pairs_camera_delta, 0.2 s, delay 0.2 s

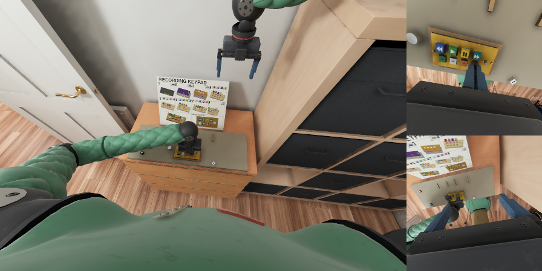R 119 -229 559, 0 55 84, 100 8 -5, 110. L -64 94 828, 0 54 84, 99 10 -7, 3. Camera 805, 0 -54 -84

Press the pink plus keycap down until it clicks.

R: position x=+0 y=-1 z=+1 | L: position x=-1 y=-6 z=-8 rotation rx=-0.2 ry=-0.1 rz=+0.0 grip=+3
